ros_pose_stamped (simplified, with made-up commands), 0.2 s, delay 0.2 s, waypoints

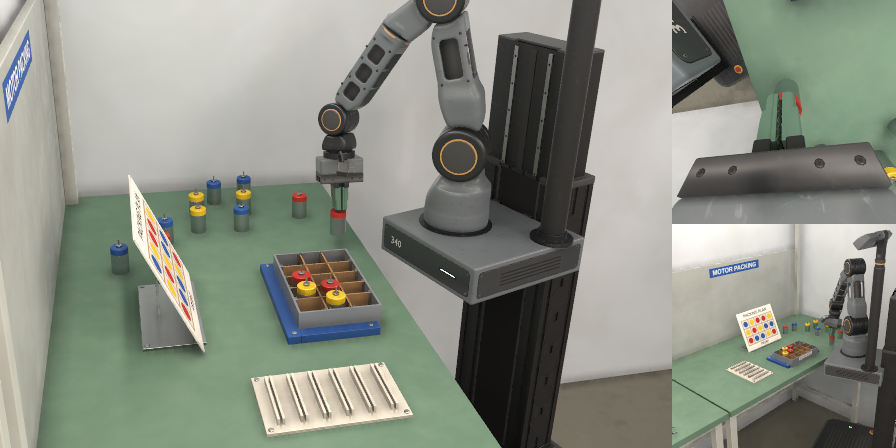R 246 -176 104, 5 16 -99, 95 -32 0, 3. Base. Camera 1177 1202 770, -51 -76 -40, -84 54 3
pose: {position: {x: 0.2463, y: -0.1756, z: 0.1039}, orientation: {x: -0.810, y: -0.580, z: -0.068, w: 0.049}}
gripper: {position: 0.0025}
base: {forward: 0.0000, left: 0.0000, turn_left: 0.000}

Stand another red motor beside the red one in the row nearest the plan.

pose: {position: {x: 0.2908, y: -0.1450, z: 0.1707}, orientation: {x: -0.868, y: -0.490, z: -0.071, w: 0.040}}
gripper: {position: 0.0002}
base: {forward: -0.0001, left: 0.0000, turn_left: -0.001}
